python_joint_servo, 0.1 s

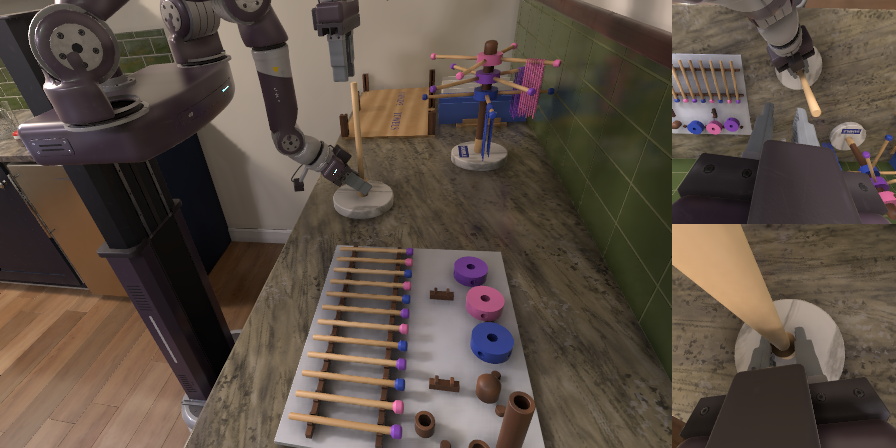R joints -40 49 55 75 16 -44 -1, 439 72 53, 65 29 -71, 42 -91 1, 27. L joints -24 19 17 96 0 48 -169, 425 27 329, 0 0 -100, 23 97 0, 26. Torso joints 936. Base. Camera 537 -739 508, -18 80 -57, 98 14 -11
right.servo_j([-0.700, 0.853, 0.967, 1.306, 0.282, -0.774, -0.018])
right.gripper.move(0.027)
left.servo_j([-0.424, 0.331, 0.300, 1.668, -0.006, 0.846, -2.944])
left.gripper.move(0.026)
torso.move(0.936)
base.move(0.000, 0.000, 0.000)

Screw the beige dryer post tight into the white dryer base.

right.servo_j([-0.795, 0.882, 0.921, 1.293, 0.592, -0.755, -0.037])
right.gripper.move(0.014)
left.servo_j([-0.423, 0.331, 0.300, 1.669, -0.005, 0.844, -2.945])
